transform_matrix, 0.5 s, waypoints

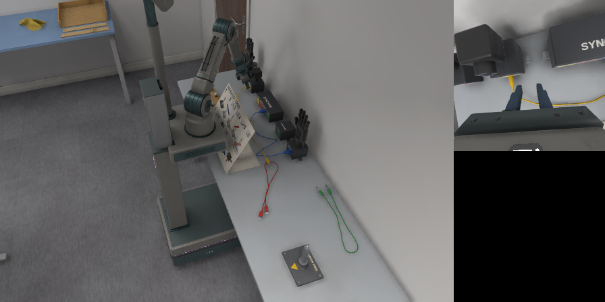R 471 383 97, 32 10 -94, -11 -99 -14, 30. Base. Camera -241 -1377 1465, 21 66 -72, 95 -32 -2
matrix: 0.941 -0.106 0.320 0.471 -0.143 -0.985 0.095 0.383 0.305 -0.135 -0.943 0.097; gripper: 0.030
base: 0.000 0.000 0.000

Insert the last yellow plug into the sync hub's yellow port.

matrix: 0.864 -0.481 0.152 0.443 -0.500 -0.856 0.131 0.200 0.067 -0.189 -0.980 0.117
